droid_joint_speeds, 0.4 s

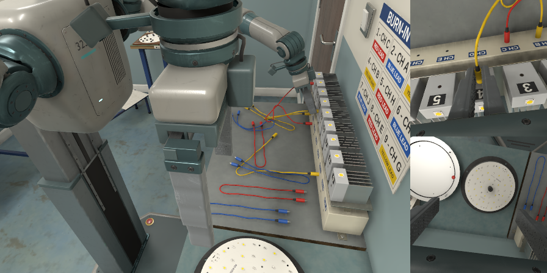R joints -22 132 31 121 -55 73 -135, 464 -330 474, 0 0 -100, 0 100 0, 128. L joints 67 54 -81 102 56 -68 52, 682 339 159, 40 0 -92, 2 100 1, 11. Torso joints 832. Base. Camera 521 -537 720, -23 75 -62, 97 21 -9

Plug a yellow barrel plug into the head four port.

[0.00, 0.00, 0.00, 0.00, 0.00, 0.00, 0.00, 0.00, 0.00, -0.01, 0.00, 0.00, 0.00, -0.01, 0.01, 0.83, 0.000, 0.000, 0.000, 0.000]
